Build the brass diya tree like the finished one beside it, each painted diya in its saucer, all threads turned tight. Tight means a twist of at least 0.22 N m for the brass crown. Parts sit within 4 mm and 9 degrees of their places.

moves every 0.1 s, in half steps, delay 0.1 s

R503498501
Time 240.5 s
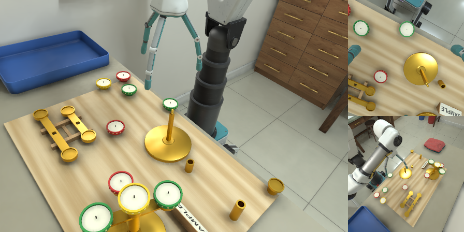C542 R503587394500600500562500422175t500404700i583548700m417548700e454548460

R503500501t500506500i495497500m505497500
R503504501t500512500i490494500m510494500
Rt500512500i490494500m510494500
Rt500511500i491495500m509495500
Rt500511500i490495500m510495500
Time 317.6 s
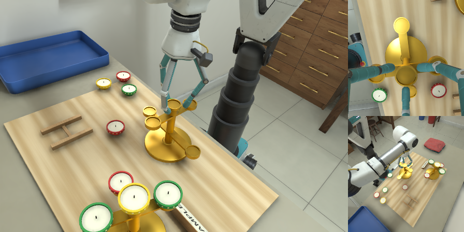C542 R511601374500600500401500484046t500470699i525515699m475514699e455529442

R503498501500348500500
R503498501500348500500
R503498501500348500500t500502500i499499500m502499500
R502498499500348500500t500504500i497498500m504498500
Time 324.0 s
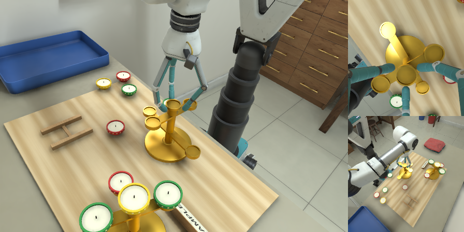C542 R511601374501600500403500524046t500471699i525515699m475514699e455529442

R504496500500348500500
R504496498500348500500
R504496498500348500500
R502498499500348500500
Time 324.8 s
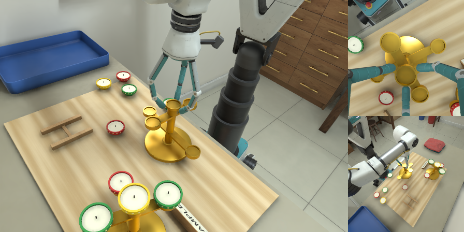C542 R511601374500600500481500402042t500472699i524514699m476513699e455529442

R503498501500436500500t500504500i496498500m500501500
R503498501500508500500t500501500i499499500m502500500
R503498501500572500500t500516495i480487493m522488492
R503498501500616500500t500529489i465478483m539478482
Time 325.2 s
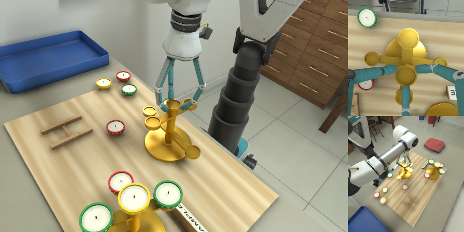C542 R511601374500600500525500403038t500475700i521513700m477513700e455528442

R503498501500638500500t500531488i461478481m539476481
R504498500500644500500t500529489
R504498500500646500500i461480482m537475482e499498503
R504498500500648500500
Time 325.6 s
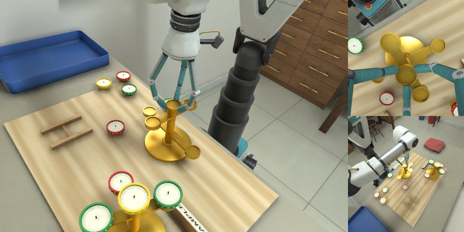C542 R511601374500600500461500408033t500478698i521511699m481513699e455529442

R503498501500648500500i461480482m537475482
R503498501500648500500
R503498501500648500500
R503498501500648500500
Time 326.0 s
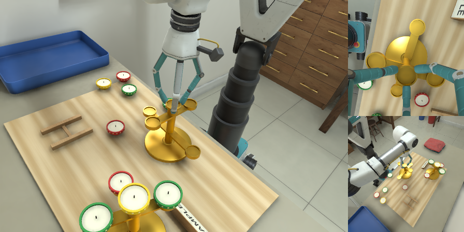C542 R511601374500600500407500463033t500478698i520512699m480513699e455528442

R503498501500648500500
R503498501500648500500e497500504
R503498501500648500500
R503498501500648500500i460480482m536475482
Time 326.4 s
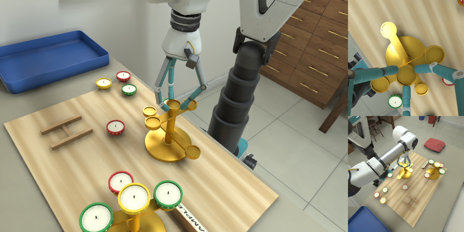C542 R511601374500600500408500540033t500478698i520511699m480513699e455529442

R503498501500648500500
R503498501500648500500
R504498503500648500500
R504498503500648500500e499500503
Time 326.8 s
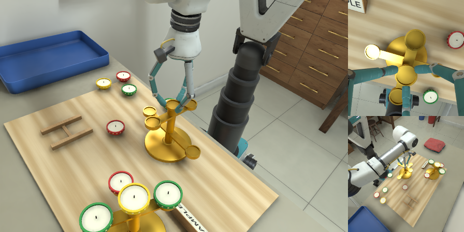C542 R511601374500600500464500593033t500478698i520512699m480512699e455529442

R505498502500648500500
R505498502500648500500t500530489i459479480m540474480
R504498500500648500500t500535486i454476476m545471476
R504498500500648500500t500539483i449473471m549469471
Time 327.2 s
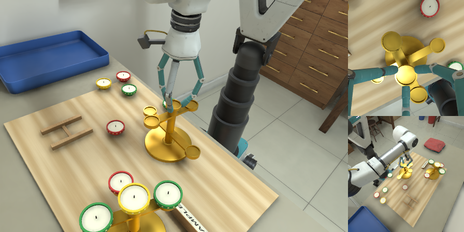C542 R511601374500600500541500591033t500478698i519512699m480512699e455529442

R503498501500642500500t500538484i450474472m548469472
R503498501500606500500t500530489i458479480m539473480e499498503
Rt500534486i453477475m543470476
Rt500538484i448475471m548467472
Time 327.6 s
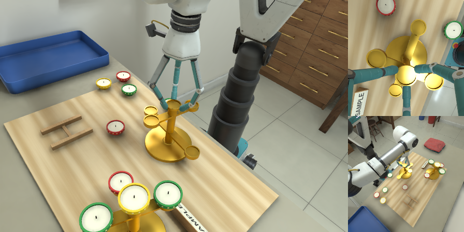C542 R511601374500600500592500540033t500478698i520511699m481513699e455530442

Rt500540482i446474468m550466469
hold
R504498500t500540483i446474469
R504498500498508501500m550465469
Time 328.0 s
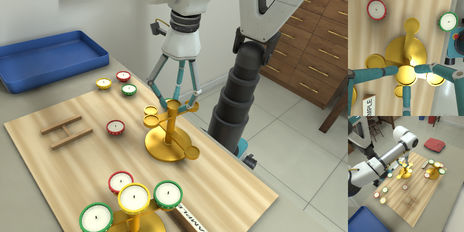C542 R511601374500600500596500530033t500478698i520511699m481513699e455529442

R504498500498534501500
R504498500498566501500
R504498500500592500500
R504498500501604502500
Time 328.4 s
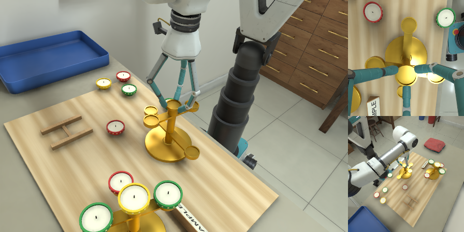C542 R511601374500600500599500517032t500478698i520511699m481513699e455529442

R504498500501610502500
R504498500501606502500i445476469m548464470
R504498500500580500500
Ri442480469m545461470
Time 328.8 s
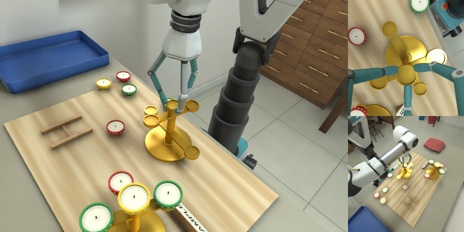C542 R511601374500600500593500462033t500478698i522509699m483514698e455530442

hold
Ri441481468m544459470
hold
hold
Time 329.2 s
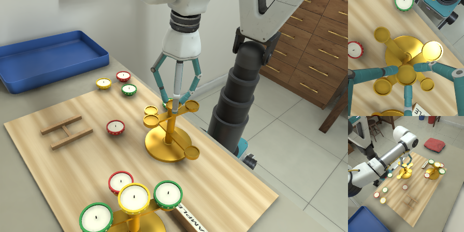C542 R511601374500600500584500445033t500478698i522509699m483515698e455530442

R504498500500520500500i441482468m544458469
R504498500501536502500
R504498500501536502500i440483468m544458469
hold
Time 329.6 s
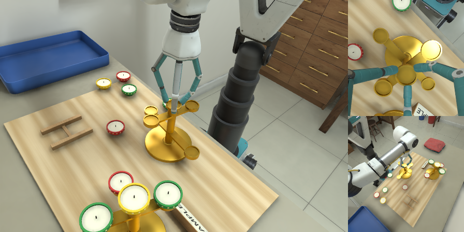C542 R511601374500600500580500440033t500478698i521509699m482514698e455530442

Rt501540483i440483468m543457469
hold
hold
Rt501540483i440484468m543456469
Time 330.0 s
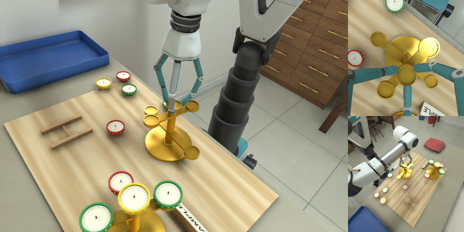C542 R511601374500600501574500432033t500478698i521509699m482514698e455530442

Rt501531488i454482477m538470478
Rt500511497i483496495m512488495
Rt500499500i501500500m500501500
R503498501t500499500i501501500m499500500
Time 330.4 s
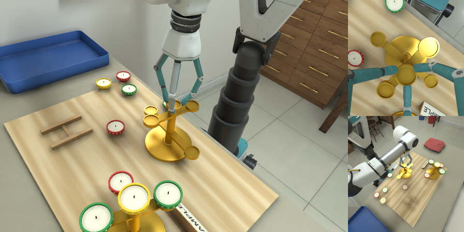C542 R511601374500600501574500432033t500477698i522509699m482514699e455530442

Rt500499500i501502500m498500500
Rt500499500i501502500m498500500
Rt500498500i502502500m497501500
Rt500498500
Ri501501500
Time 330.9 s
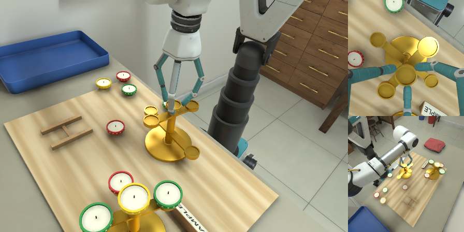C542 R511601374500600501573501431041t500473698i525511699m478516699e455530441

Ri501502500m497500500
Rt500498501i501503500m497499500
hold
Rt500498501
Rm499500500
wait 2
R503482501500492500500t500494500i505504500m494503500
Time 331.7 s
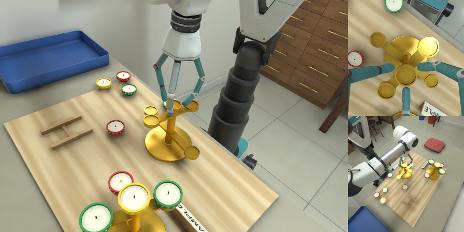C542 R511601374500600501573501431048t500470699i526515699m474515699e455530442

R505468502500484500500t500491500i507505500m492504500
R514462508498470501500
R524466519500460500500
R533480527500454500500e497486504
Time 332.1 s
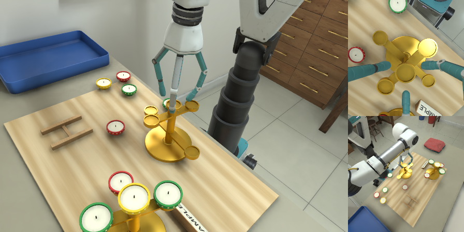C542 R512596375500600500581500441064t500461699i533519699m467519699e455528442

R538492532500450500500
R542506534500450500500
R542514534500448500500
R539522533500448500500
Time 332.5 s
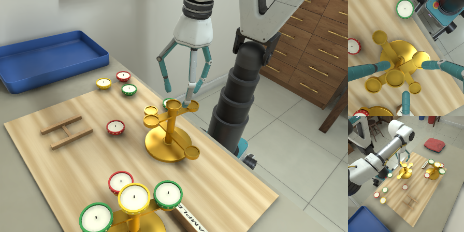C542 R517596379500600500592500461065t500461699i533519699m466519699e455527441

R537528530500448500500
R531536527500448500500
R525542520500450500500
R517546514500456500500
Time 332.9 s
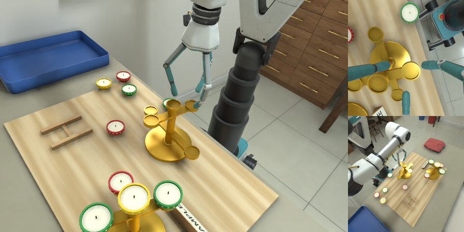C542 R522601383500600500599500489065t500461699i533519699m466519699e455529441

R509544509500466500500
R503532505500478500500
R499518507
hold
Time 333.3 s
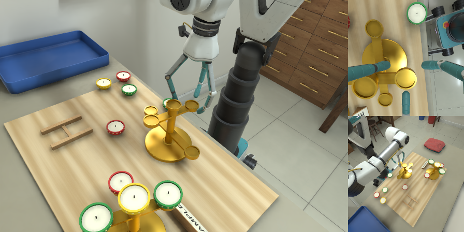C542 R523607385500600500600500507065t500461699i533519699m466519699e455533441

R498500505
R498498505
hold
R500498504
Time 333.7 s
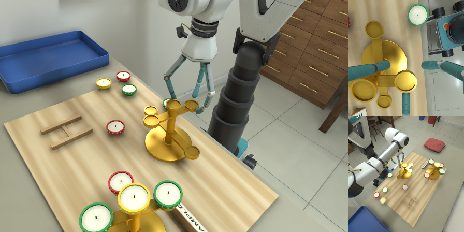C542 R523608386500600500600500508065t500461699i533519699m466519699e455534442

R500498504
R500498504
R498498505
R498498505m502499500
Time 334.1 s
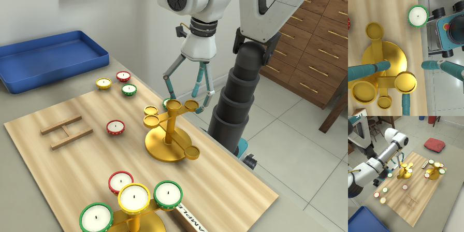C542 R522608386500600500600500508066t500461699i533519699m465520699e454534443

R498498505
R500498504
Rm504498500
Rm504497500
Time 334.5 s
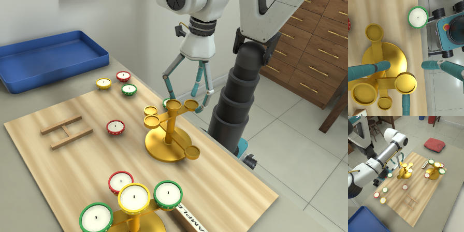C542 R522608387500600500600500508066t500461699i533519699m464521699e454534444

hold
Rm504497500
Rm504497500
Rm504497500
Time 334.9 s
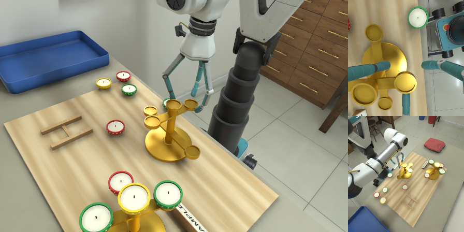C542 R522608387500600500600500508065t500461699i533519699m466520700e454534444

hold
hold
R510498492
R515494485
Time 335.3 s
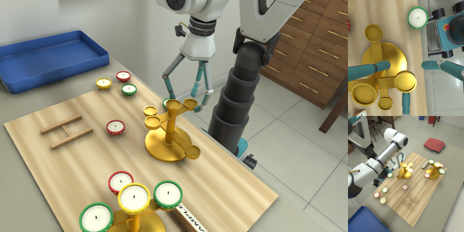C542 R522608387500600500600500508064t500461699i533519699m467519700e454534444

R513476486500504500500
R504452495500510500500m499501499
R484426520500518500500m498502500
R463412548500526500500m497502500
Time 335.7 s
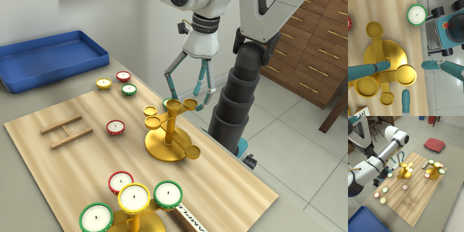C542 R523604385500600500600500505063t500461699i533519699m469518699e455533442

R439424577500530500500e457458604
R422448598500532500500
R410478611501532502500
R406504616503532501500
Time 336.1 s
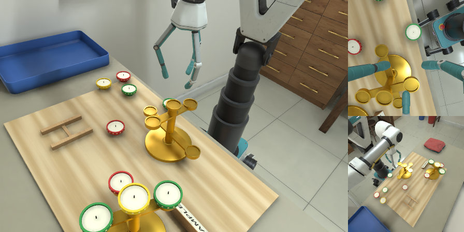C542 R513593397500600499599500489065t500461699i533519699m466520700e449526454

R406522616503532501500
R407536613502532499500
R409546612500532500500
R410554611501532502500
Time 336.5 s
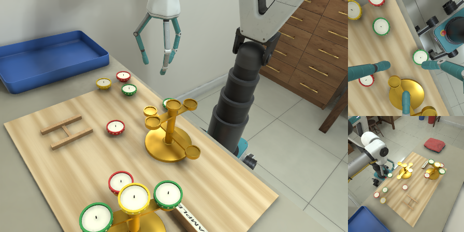C542 R498597415500600500596500472065t500461699i533519699m466520700e445528481

R413562607501532502500
R415568606501532502500
R415574604501532502500
R417578603501532502500
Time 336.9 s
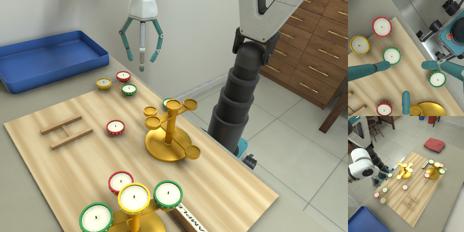C542 R482608433500600500589500454065t500461699i533519699m466520700e449531515

R421584596501532502500
R429586587501532502500
R445580569501528502500
R463568550501522502500
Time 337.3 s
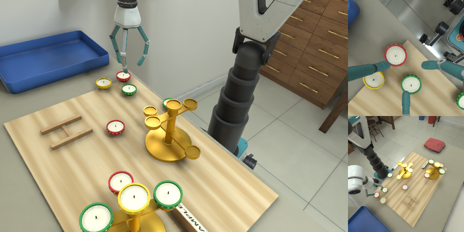C542 R471620446500600500581500441065t500461699i533519699m466520700e456531530

R480544527500514500500
R493524513
R498508505
hold
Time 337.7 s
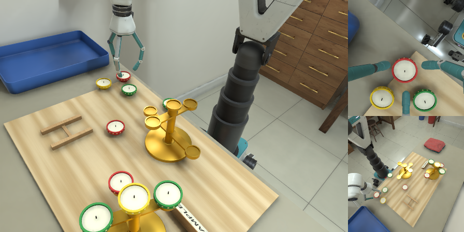C542 R468627451500600500576500435065t500461699i533519699m466520700e459531535

R502498499
hold
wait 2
R502508499
R499520498
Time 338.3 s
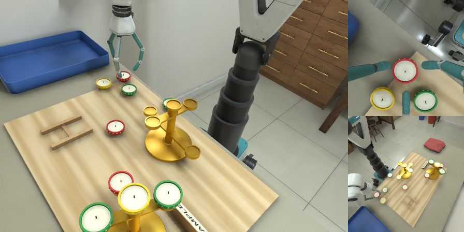C542 R468628451500600500576500435065t500461699i533519699m466520700e459531536

R499532498
R500534500t500502500i498499500m502499500
R502526499t500508500i493496500m504497500
R504518500t500510500i492495500
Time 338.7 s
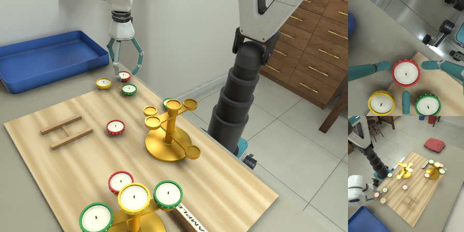C542 R467632450500600500576500435063t500462699i532519699m467519700e458532534

Rt500505500i496498500m504497500
Rt500503500i497498500m505498500
Rt500501500i500499500m501500500
Rt500505499i494496499m506497499
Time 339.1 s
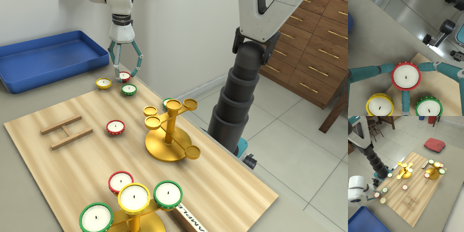C542 R467634450500600500576500435051t500469699i527516699m471517700e458532534

Rt500510498i488494497m511494497
Rt500512497i485492496m514492496
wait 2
R504480495500498500500
R508460486500496500500t500509498
R522442461501492502500
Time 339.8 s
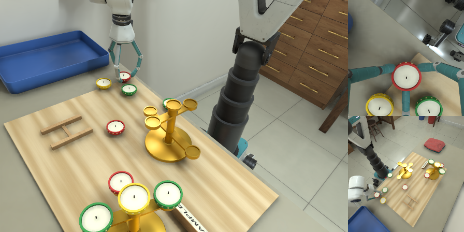C542 R467634450500600500576500435048t500471699i526515699m472516699e458532534

R534432433501490502500e471502443
R547432408500486500500e459504413
R555438392500486500500e453502389
R560444385500486500500e454506375
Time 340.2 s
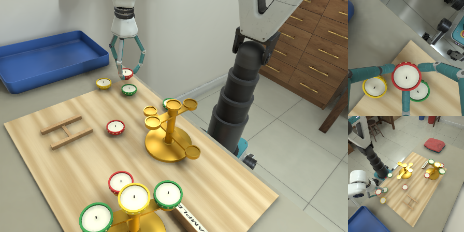C542 R471625442500600500579500439048t500471699i526515699m472516699e454532526

R562450381500486500500e459506363
R563456378500486500500
R565460377500486500500
R564466376500486500500
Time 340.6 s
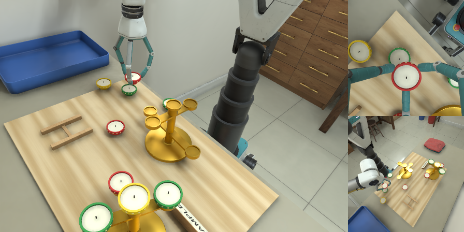C542 R480617424500600500584500445048t500471699i526515699m472516699e447533505

R566472375498486501500
R564484380498486501500
R561496387498486501500
R549512411498488501500
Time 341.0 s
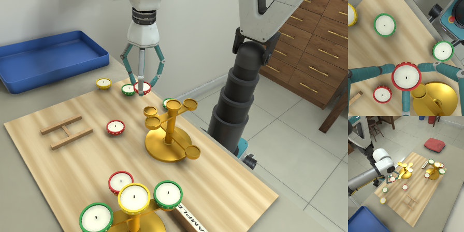C542 R489613405500600501587500452048t500471699i526515699m472516699e445535480

R536524437e513512431
R520522466
R510512485499498498500
hold
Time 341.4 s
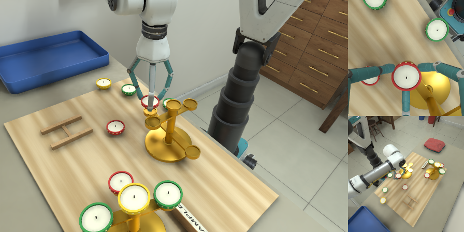C542 R495616392499600500590501456048t500471699i526515699m472516699e447537466

hold
hold
hold
R502504504
R500508504
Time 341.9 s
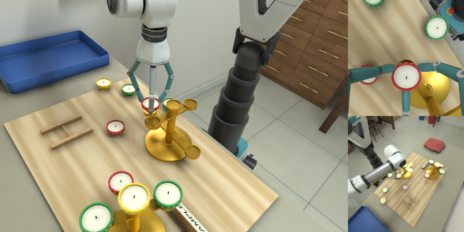C542 R496616392500600500590500457048t500471699i526515699m472516699e447537466

R500514504
R502516504t500507499i489494498m510494498
R503514501t500502499i496498499m503498499
Rt500499500i501500500m499500500
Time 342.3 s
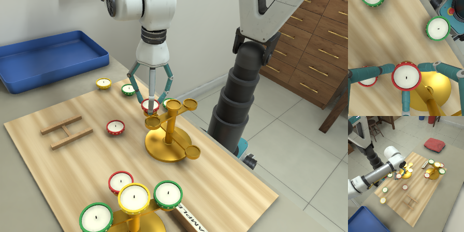C542 R495618392501600500590500457048t500471699i526515699m471516699e447538466

Rt500499500i501501500m499501500
Rt500498500i502501500m499501500
Rt500498500i502501500m498501500
Rt500493500i505503500m495503500
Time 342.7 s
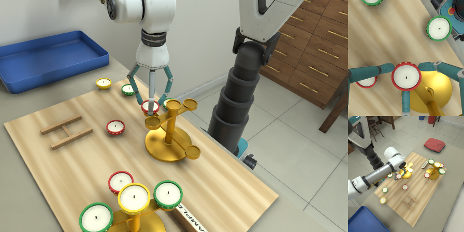C542 R495620392500600500590500457053t500469699i528516699m470517699e447538466

Ri505503500m496502500
R503498501t500495500m498501500
R503496501
R503480501
